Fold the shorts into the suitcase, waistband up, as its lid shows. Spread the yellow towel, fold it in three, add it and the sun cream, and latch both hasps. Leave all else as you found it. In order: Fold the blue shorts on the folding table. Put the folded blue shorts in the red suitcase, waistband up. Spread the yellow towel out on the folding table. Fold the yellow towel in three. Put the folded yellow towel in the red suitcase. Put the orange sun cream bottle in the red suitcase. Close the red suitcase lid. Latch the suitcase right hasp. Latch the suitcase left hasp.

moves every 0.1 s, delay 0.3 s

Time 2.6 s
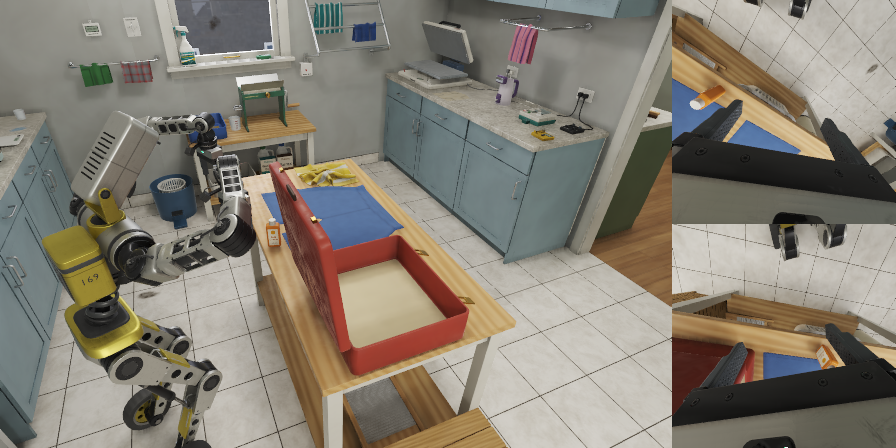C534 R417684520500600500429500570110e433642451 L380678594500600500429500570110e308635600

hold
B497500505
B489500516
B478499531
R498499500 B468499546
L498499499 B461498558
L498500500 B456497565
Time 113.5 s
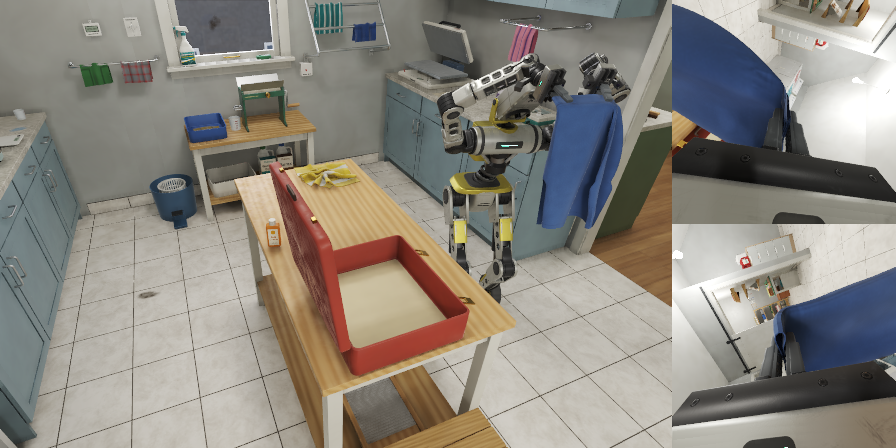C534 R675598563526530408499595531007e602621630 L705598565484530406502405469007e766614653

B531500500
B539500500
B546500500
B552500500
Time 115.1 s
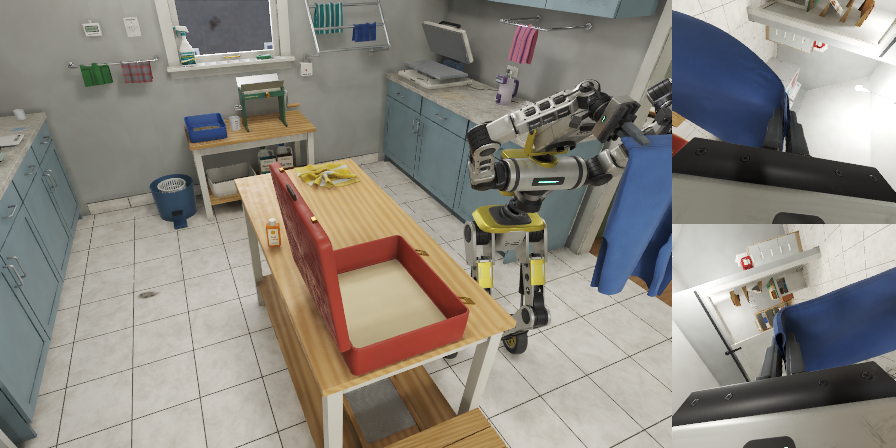C534 R681599473526531408499595531007e609621540 L712598475484530406502405469007e773614564

B537500501
B528500500
B520500500
B511500500
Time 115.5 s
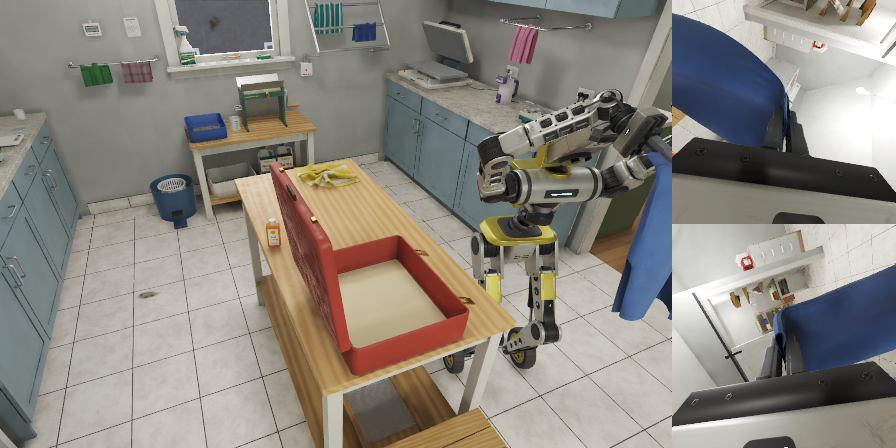C534 R682599453526531408499595531007e610621520 L713599455484531406502405469007e774614544

B504500499
B500500494
B501500486
B503500477
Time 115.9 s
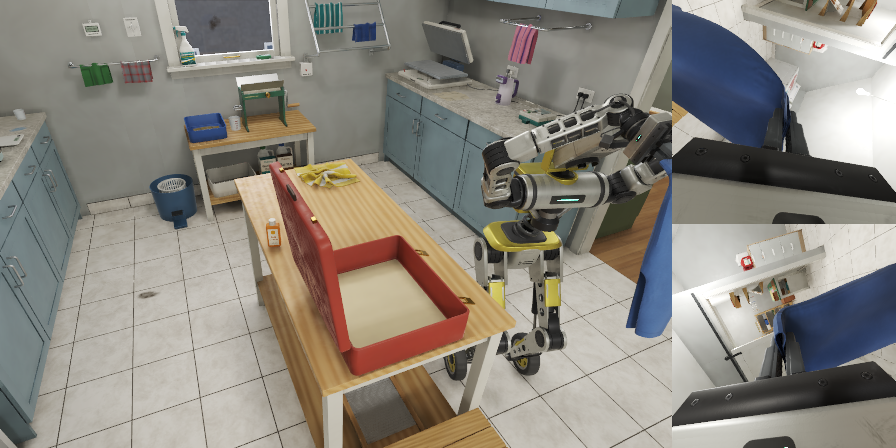C534 R683599447526531408499595531007e610621515 L714599449484531406502405469007e775614538

L499500499 B504500469
R499500500 B505500462
B505500455
R499500500 L499500500 B506500448
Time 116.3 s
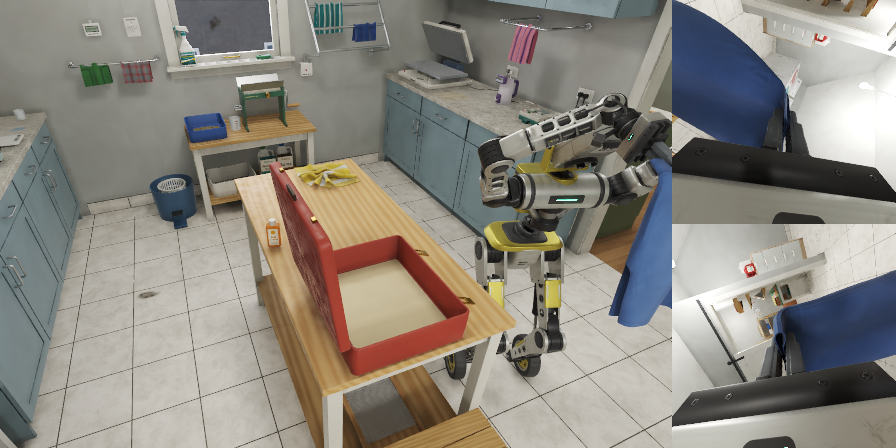C534 R674599447520530407501595531007e607621519 L705598447478530407500405469007e772614532

R499500500 B507500441
B508499436
L499499500 B508499431
B508499427
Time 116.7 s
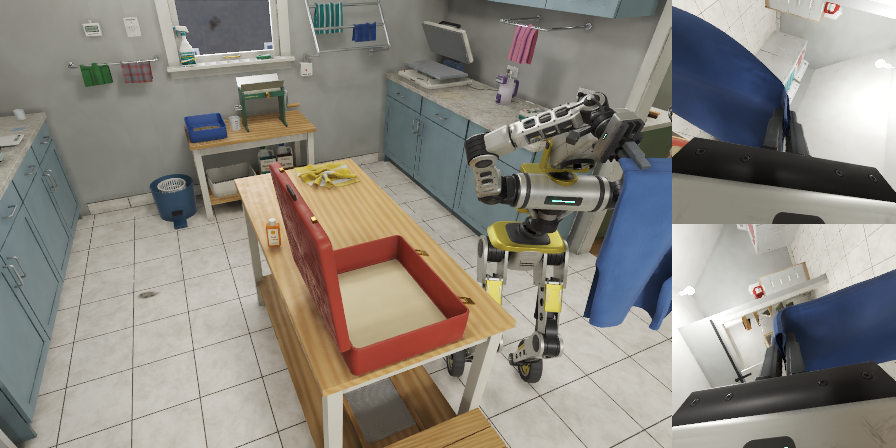C534 R654598449505530405506595531007e598621530 L684598444464530412495405469007e764614516

R499499501 B508500424
B509500422
B509499420
B509499419
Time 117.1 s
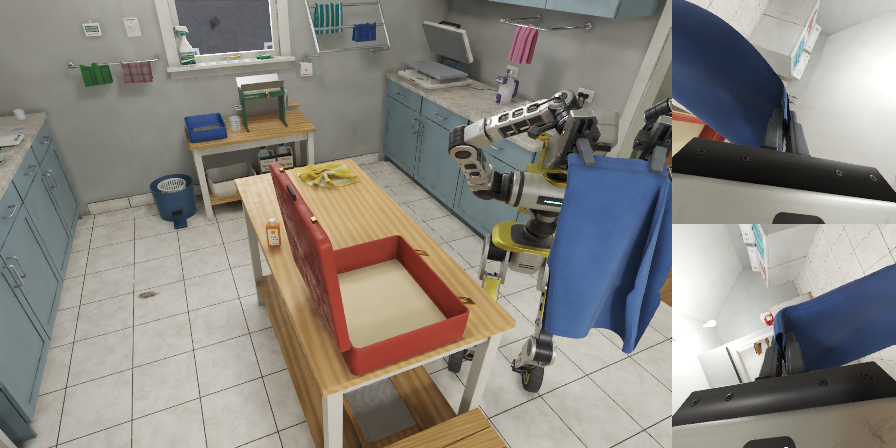C534 R626598456484530406512595529007e590621548 L654598444445530422488405471007e748614497

B509499419
B509500420
B509500422
B509499425
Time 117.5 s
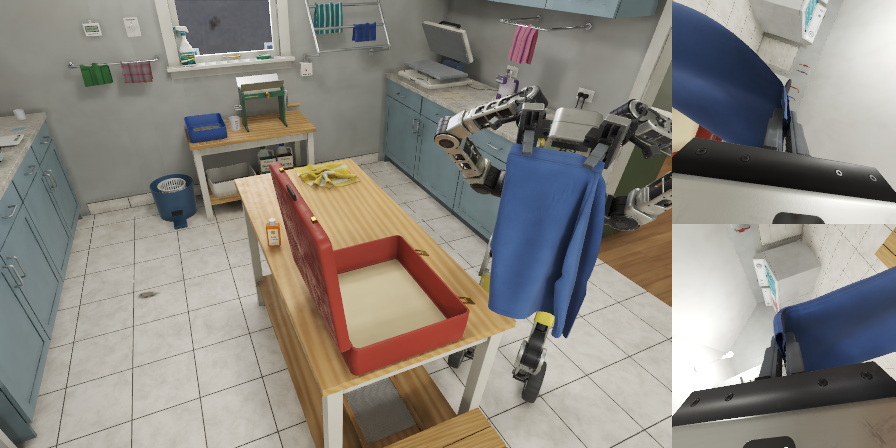C534 R598598471461530413519595525007e586621569 L622598453428530438481405475007e726614481

B508499428
B507499432
R501500500 B507500437
B507500443
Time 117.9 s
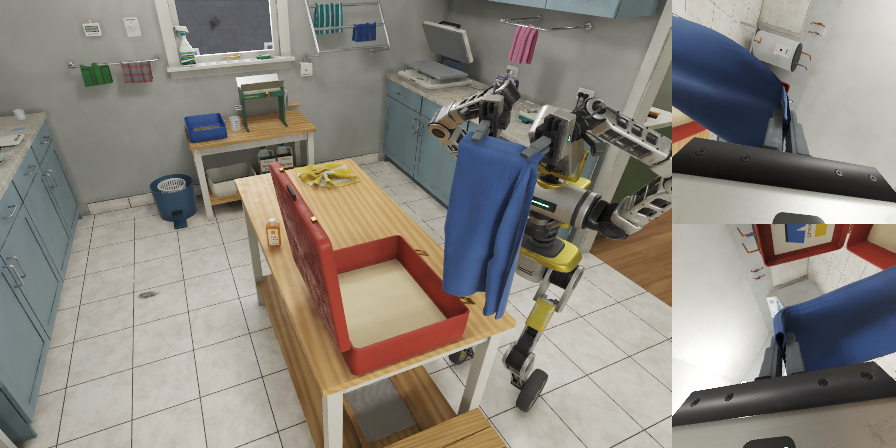C534 R575598491442530425524595520007e586621589 L595598468415530457476405480007e703614471

B506500449
B505500456
R501499500 B504500463
B503500471
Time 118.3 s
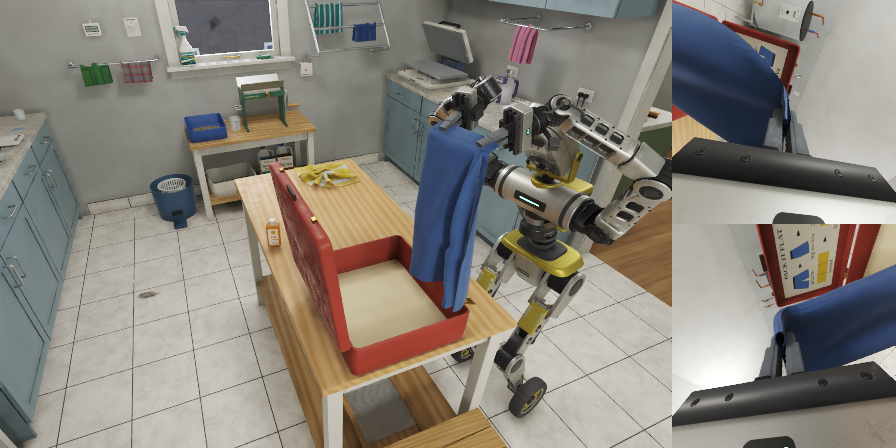C534 R562599510429530436528595515007e590621605 L577598483409530473473405485007e684614467

L501500499 B502500479
B502500487
R501500499 L501499499
hold
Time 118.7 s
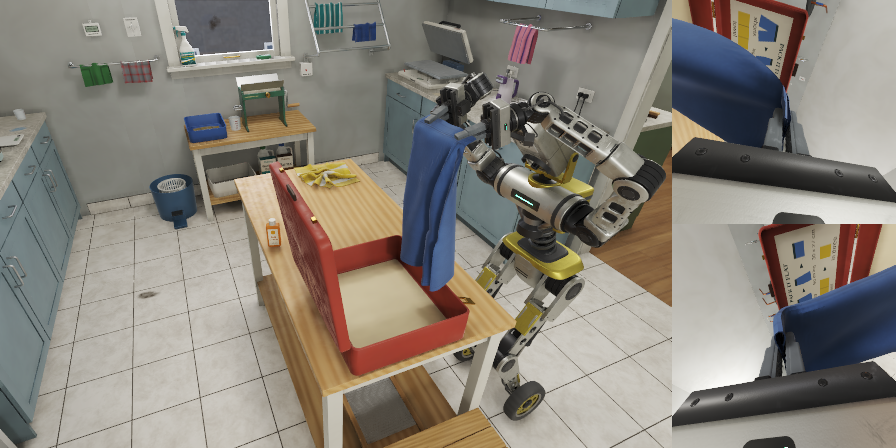C534 R556598521423530443529595512007e594621612 L569598493407530481472405487007e674614466

L501500499
hold
hold
hold
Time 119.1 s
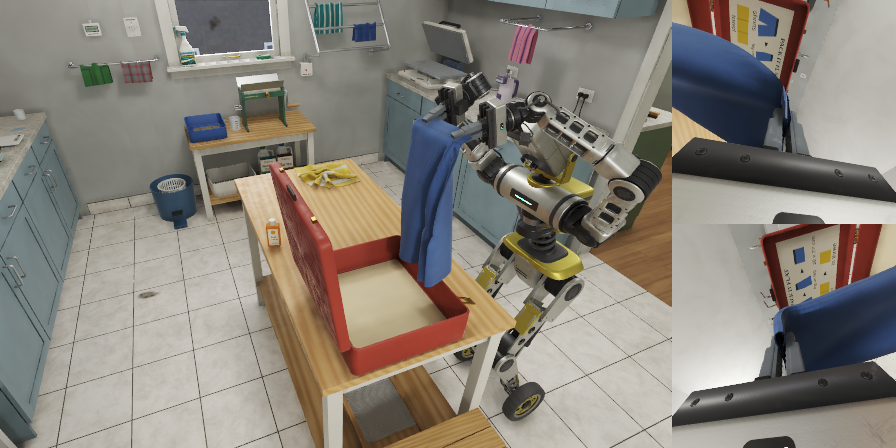C534 R556599521423530444529595512007e594621612 L568598493406530482472405487007e673614466

hold
hold
hold
hold
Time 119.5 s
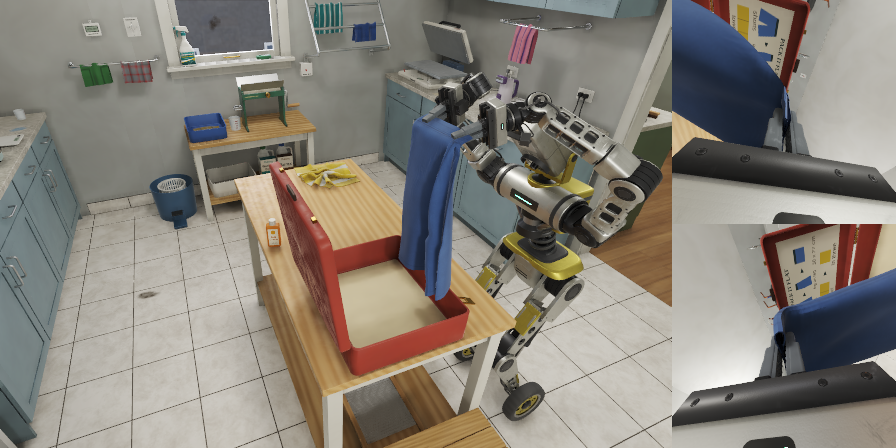C534 R556599521423530444529595512007e594621612 L568598493406530482472405487007e673614466

hold
hold
hold
hold
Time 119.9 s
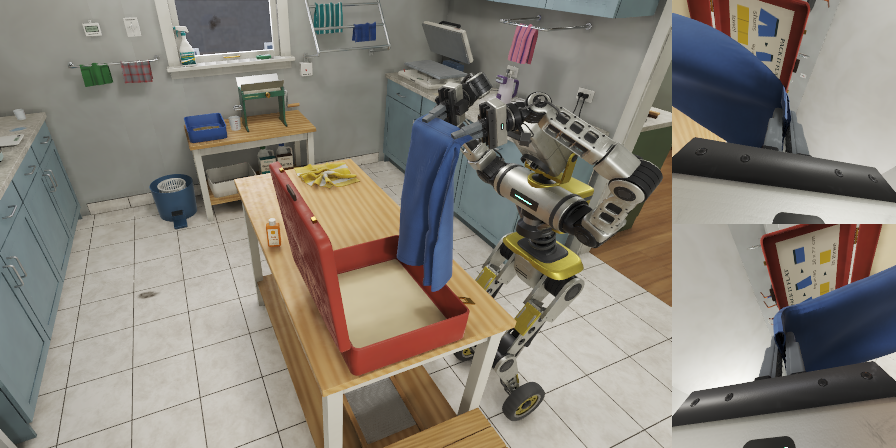C534 R556599521423530444529595512007e594621612 L568598493406530482472405487007e673614466

hold
hold
hold
hold
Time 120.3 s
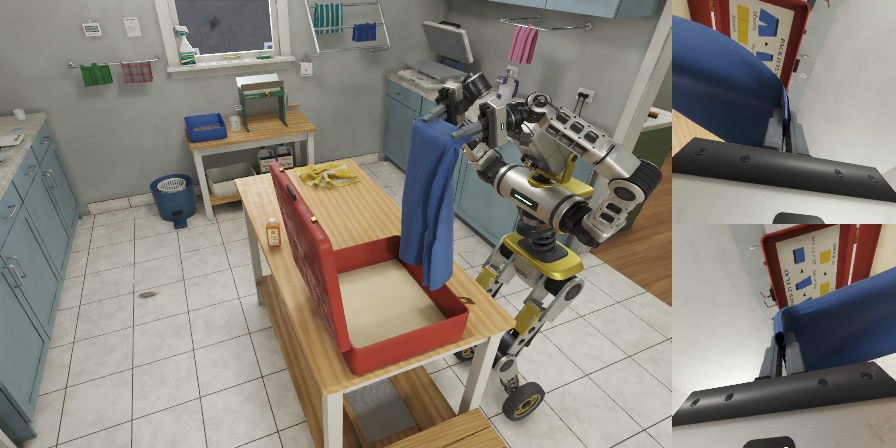C534 R556599521423530444529595512007e594621612 L568598493406530482472405487007e673614466

hold
hold
hold
hold
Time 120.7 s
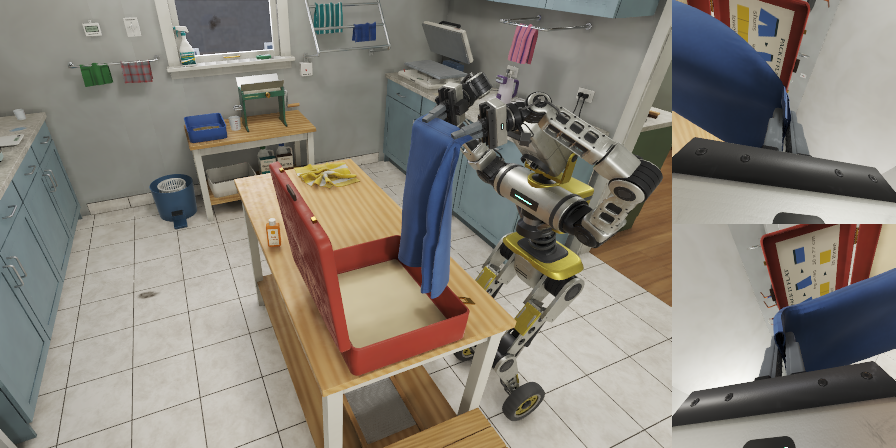C534 R556599521423530444529595512007e594621612 L568598493406530482472405488007e673614466

hold
hold
hold
hold
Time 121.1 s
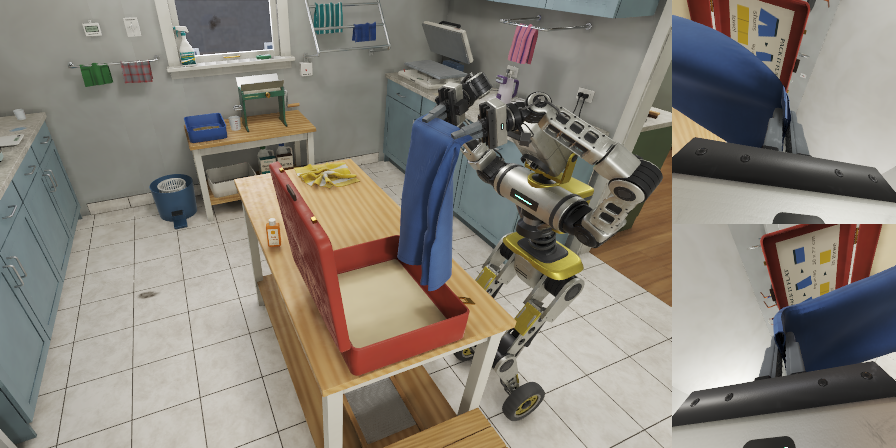C534 R556599521423530444529595512007e594621612 L568598493406530482472405488007e673614466

hold
hold
hold
hold
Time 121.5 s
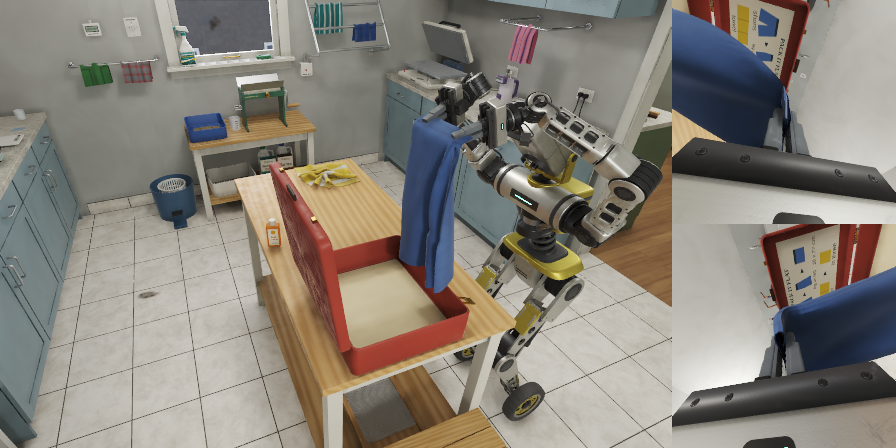C534 R556599521423530444529595512007e594621612 L568598493406530482472405488007e673614466

hold
hold
hold
hold
